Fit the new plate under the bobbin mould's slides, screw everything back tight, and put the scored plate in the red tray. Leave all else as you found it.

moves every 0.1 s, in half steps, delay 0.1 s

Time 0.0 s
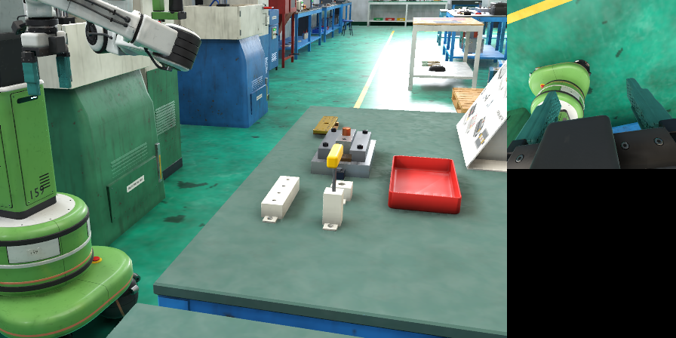C519 R381555567500600500466500406094e454532582

hold
R500494500
R500482500e500482500
R500466500e500466500
R500452500e500456500
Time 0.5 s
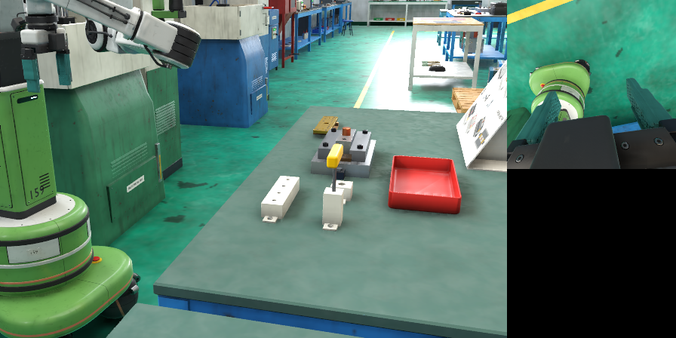C519 R381553567500600500466500406094e454531582

R500450500e500454500
R498452500e498454500
R500456500e500456500
R500458500e500458500
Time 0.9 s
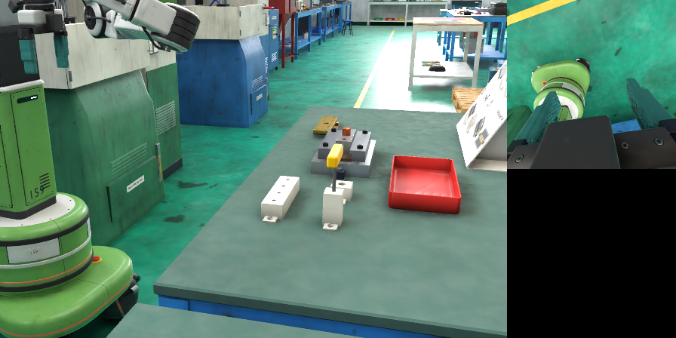C519 R381542567500600500466500406094e454521582

R500460502e500460500
R500466502e498466500
R500476500e500470502
hold
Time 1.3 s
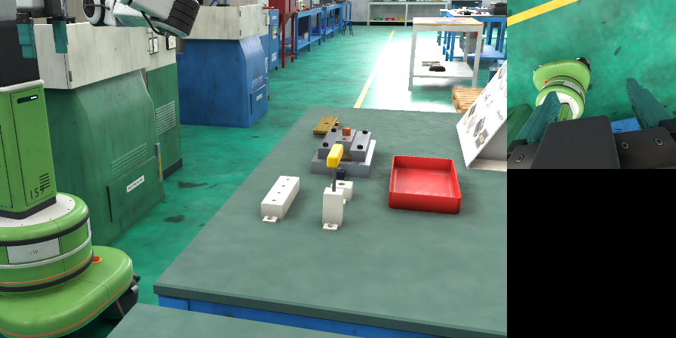C519 R381535567500600500466500406094e454512582

R500498500
hold
hold
hold
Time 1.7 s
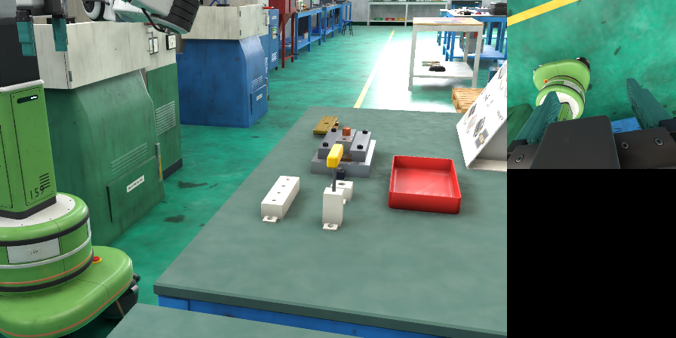C519 R381534567500600500466500406094e454510582

hold
B503498500
B508495501
B513491502
B517488503
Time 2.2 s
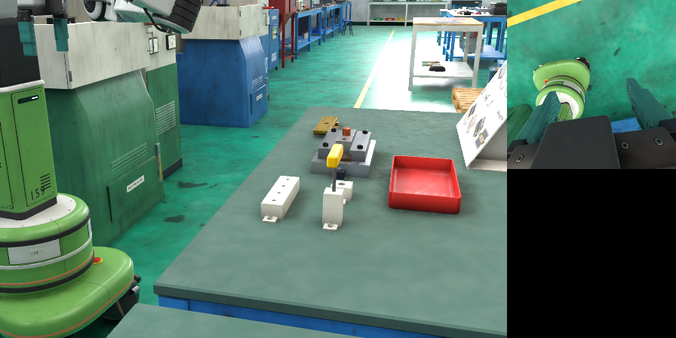C519 R383534565500600500466500406094e456510581

B521485503
B526482504
B530480505
B533477505
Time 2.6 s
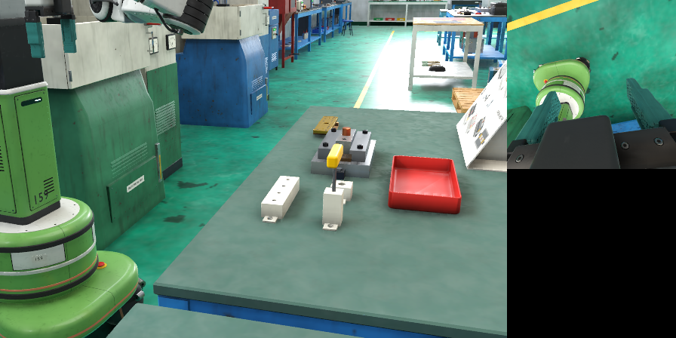C519 R392534555500600500467500406094e463510573

B536475505
B539474505
B540473506
B541472506
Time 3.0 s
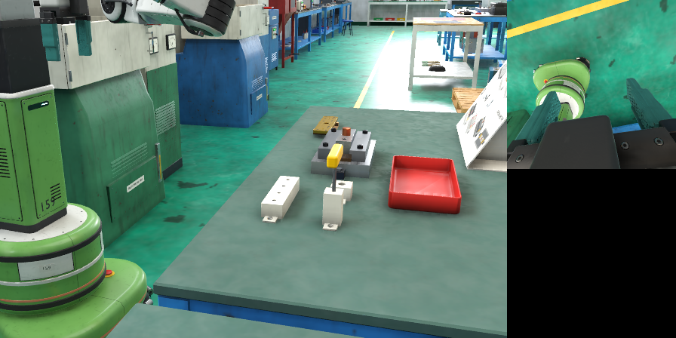C519 R406534540500600500468500405094e476510560

B542471506
B541472506
B540473506
B539473506
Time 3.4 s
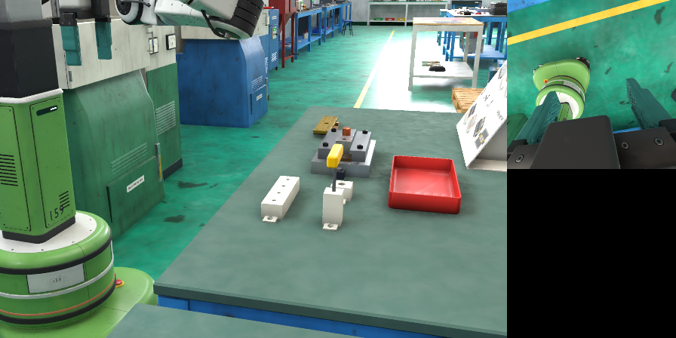C519 R419534526500600500470500405094e491510545

B537475505
B534477505
B530479505
B526481504
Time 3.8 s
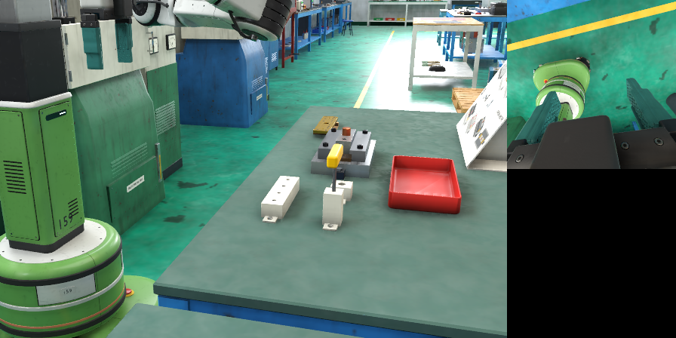C519 R435534510500600500472500404094e505510531

B523484503
B518488503
B513491502
B508494501
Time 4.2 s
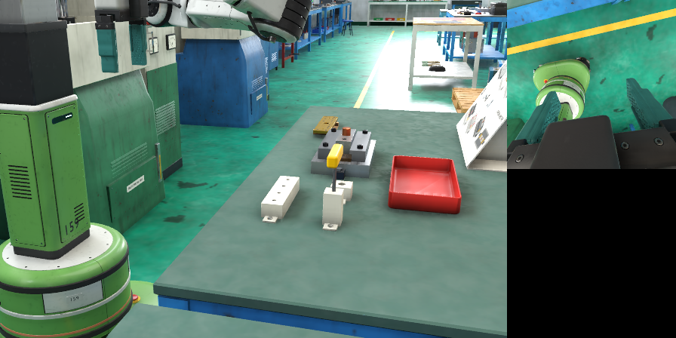C519 R443534502500600500473500404094e514510523

hold
hold
hold
hold
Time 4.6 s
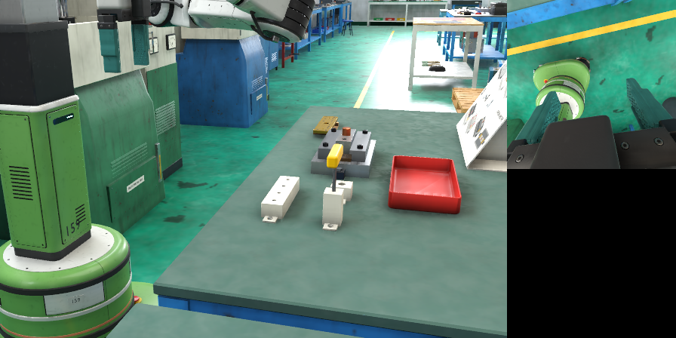C519 R444534501500600500473500404094e516510522

R518504512500508500500e522488522
R538508527500516500500e547482549
R559514543500522500500e567470577
R573518551500528500500e576460605
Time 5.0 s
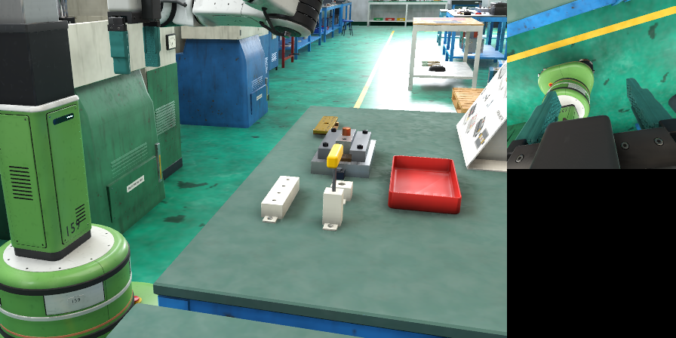C519 R450535504500600500465500406094e521508526

R583518559500534500500e576452627
R585520561500536500500e568454641
R587520563500534500500e553456651
R587520561502534500500e543466655
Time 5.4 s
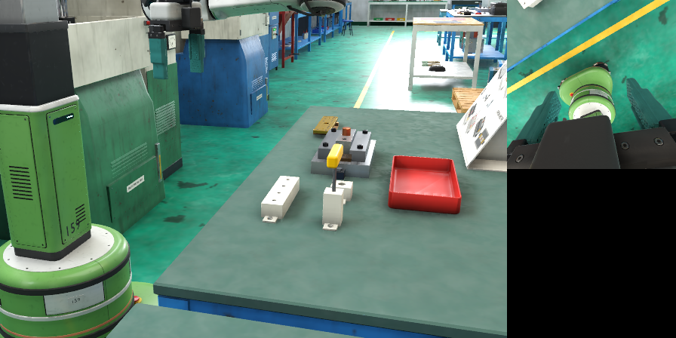C519 R465539515500600499446500416094e537499552

R587520561502536500500e528498644
R587520561500536500500e518528642
R587522563500536500500e504514648
R587522563500536498500e490514640
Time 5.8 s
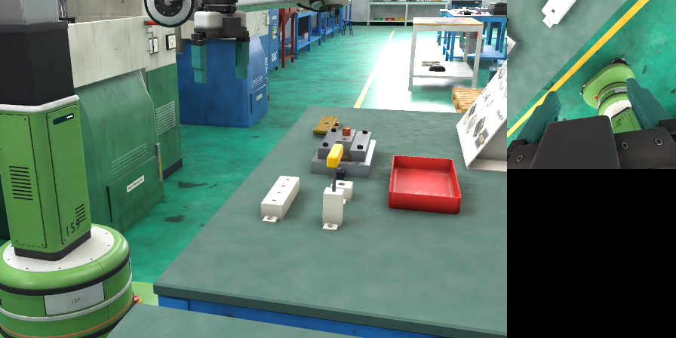C519 R487544530499600499424499435094e544498585

R587520561502536498500e484524634
R587520561502534500500e472524624
R587520561500534500500e466534617
R587520561500536498500e462564597
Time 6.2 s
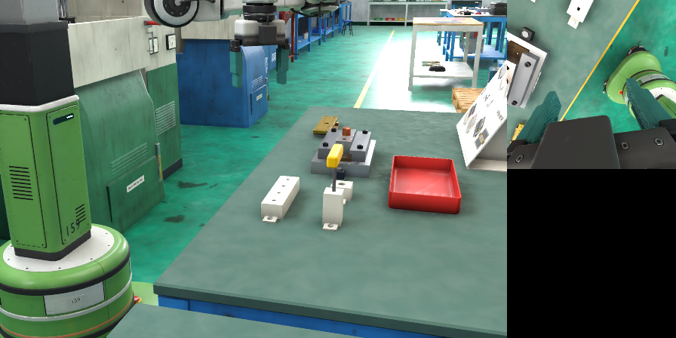C519 R506549543499600500410499457094e540502615

R589522561500536498500e459568581
R587522561502536498500e457546579
R587520561502536498500e457524571
R587520561502536500500e459516563
